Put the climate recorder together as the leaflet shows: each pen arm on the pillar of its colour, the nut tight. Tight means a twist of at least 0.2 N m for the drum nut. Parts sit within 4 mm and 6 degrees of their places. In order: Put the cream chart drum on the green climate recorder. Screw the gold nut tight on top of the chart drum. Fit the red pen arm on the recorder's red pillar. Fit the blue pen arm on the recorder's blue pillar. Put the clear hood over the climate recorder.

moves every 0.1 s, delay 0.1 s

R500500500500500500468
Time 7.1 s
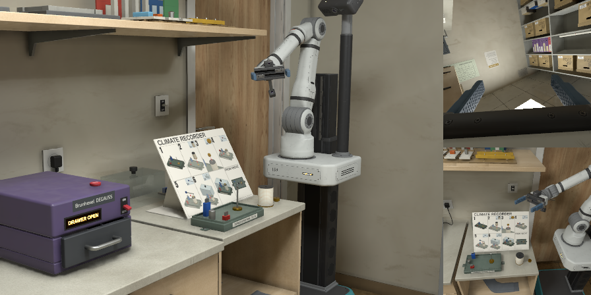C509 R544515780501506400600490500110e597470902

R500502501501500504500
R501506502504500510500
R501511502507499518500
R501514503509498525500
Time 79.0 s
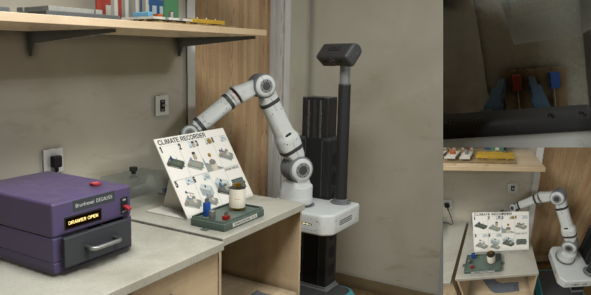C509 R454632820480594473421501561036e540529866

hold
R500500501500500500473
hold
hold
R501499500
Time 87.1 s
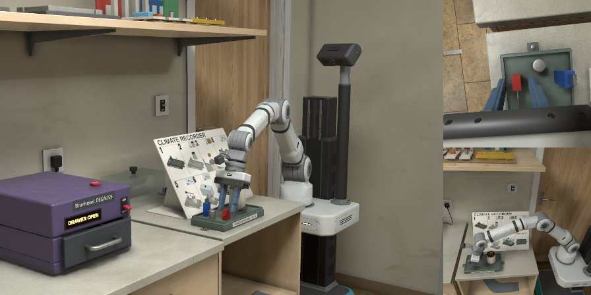C509 R504621715480594472418500558036e551551815

R503481504
R502488503
hold
hold
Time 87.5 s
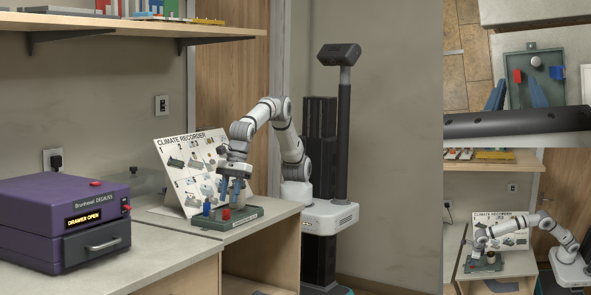C509 R505615716480594472418500558036e553548818

hold
R496493507
R490485516500500501500
R484475526
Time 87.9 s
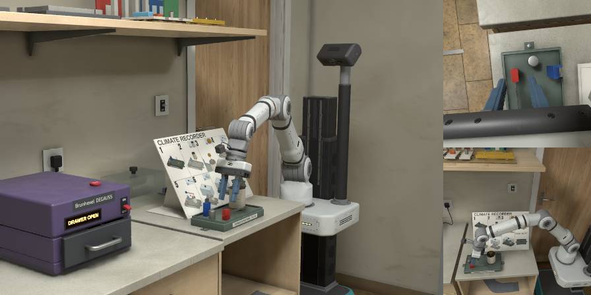C509 R504613718480594472418500558036e553548818

R481470532499500502500
R479466535499501502500
R478465536499501502500
R478467535
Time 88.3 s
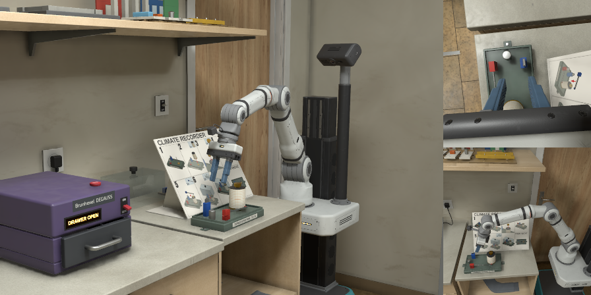C509 R494598734477593470419498558036e553537833

R478467536500501502500
R478467536500501502500
R477467536500501502500
R477468537500501502500
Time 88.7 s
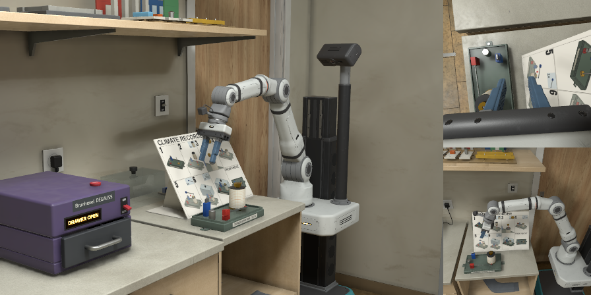C509 R486585748475592470419497559036e553532841

R477469537
R477471538499501502500
R476472538
R476473540500501502500
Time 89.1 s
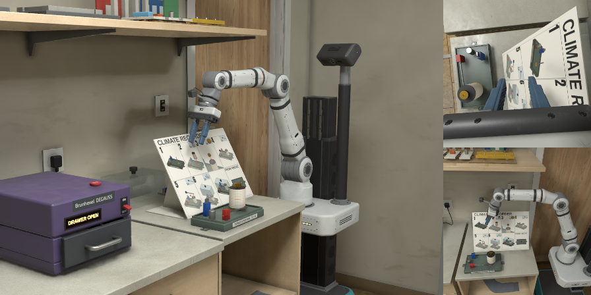C509 R474570767471591469420495560036e553528853

R474477541500501502500
R474481542
R474485544500501502500
R474493545
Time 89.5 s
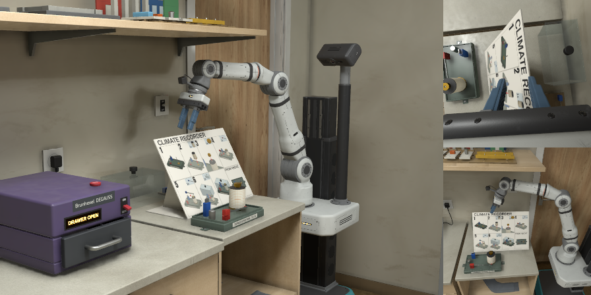C509 R463562786469590470421493561036e553526861

R475502546500501502500
R477515544
R481524542500501502500
R484532538
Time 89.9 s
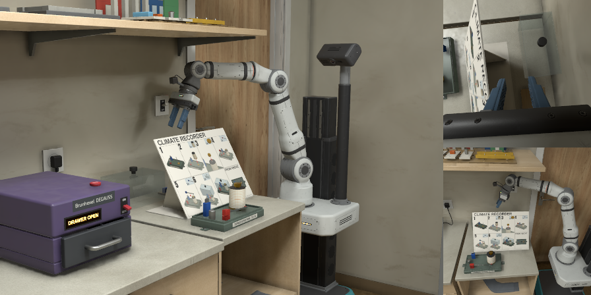C509 R453567805466589469422492562036e553524868

R488537535500500501500
R492542532500500501500
R495544530
R496545527500500501500
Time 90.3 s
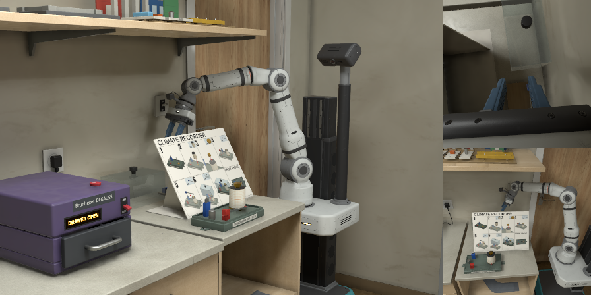C509 R449583818465589469422491562036e555523872

R497545526
R498545526
R499543524
R499534518500501500500
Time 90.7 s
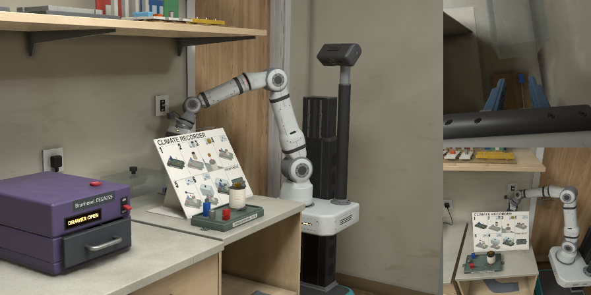C509 R447605831464588469422490562036e552523874

R499523512
R500511506500500500500
R500503502
hold
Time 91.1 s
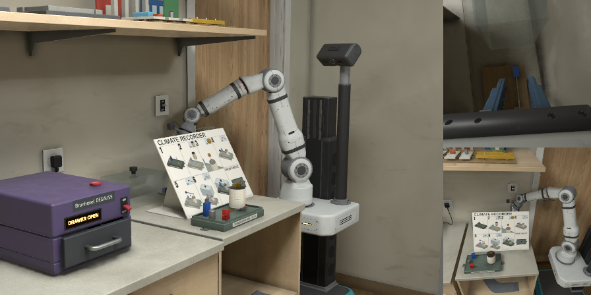C509 R447611834464588469422490562036e551524875

hold
R498507498
R496516496
R494527494
R494532493500500501500
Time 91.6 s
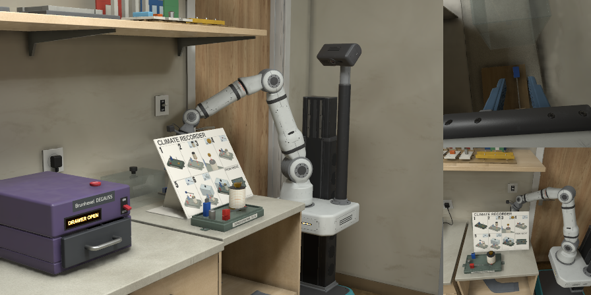C509 R446616833464588469422490562036e547525873

R492531493
R492526493
R494520494
R496512496
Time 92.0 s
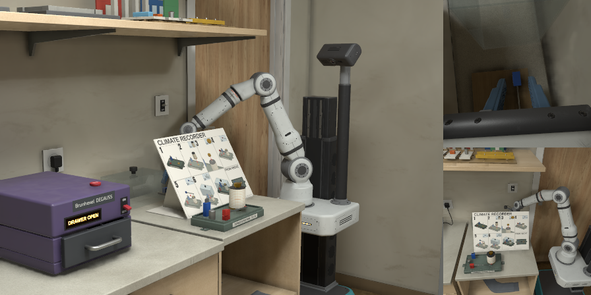C509 R443628830464588469422490562036e540528871

R498505498
hold
R500500500
R500500501499500500474
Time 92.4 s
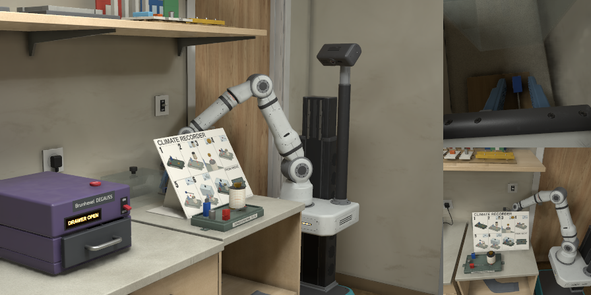C509 R442631829464588469422490562036e538529870

hold
hold
hold
hold
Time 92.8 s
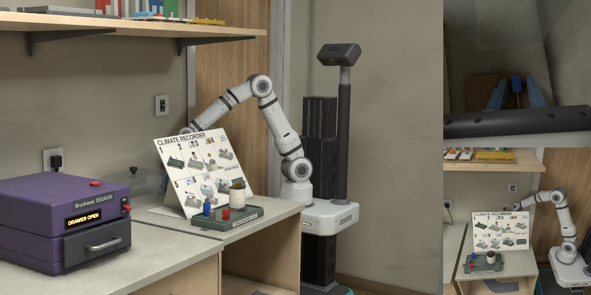C509 R442631829464588468422490562026e538529870

hold
hold
hold
R500500500500500500495
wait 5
R500488499
R500475498
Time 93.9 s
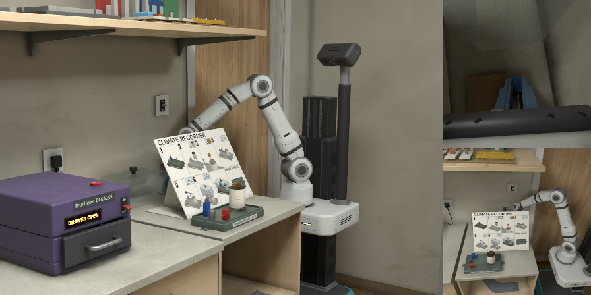C509 R442631829464588468422490562014e539529870

R501462494
R501453489501500500500
R502449484
R503449481
